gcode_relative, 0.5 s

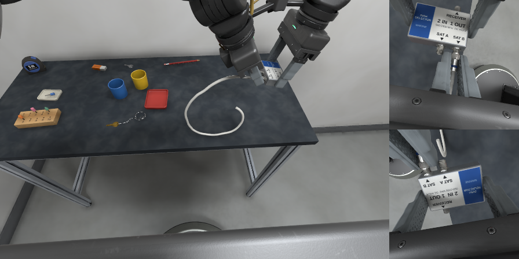R 490 -229 1044, -1 22 -98, 100 0 -1, 74. L 464 -175 1050, 3 -55 -84, -100 2 -4, 10. Camera 122 -5 1342, 57 -3 -82, -6 -100 0

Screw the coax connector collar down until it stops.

T1 G91 G1 X0.0 Y0.0 Z0.0 A0.0 B0.0 C0.0 S64.6
T2 G91 G1 X-0.3 Y0.5 Z0.3 A6.2 B-51.0 C-14.1 S0.4
